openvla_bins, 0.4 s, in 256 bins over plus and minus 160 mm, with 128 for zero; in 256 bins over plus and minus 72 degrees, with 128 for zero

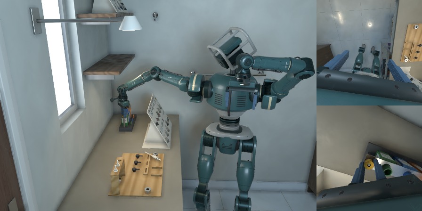R -264 75 2038, 1 94 34, -51 -29 81, 26. L 384 -1 1245, 1 94 34, -94 -10 32, 110. Base. Camera 1683, -1 -94 -34

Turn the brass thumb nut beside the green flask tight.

128 128 127 129 204 154 51 128 128 128 128 128 128 255 128 128 128
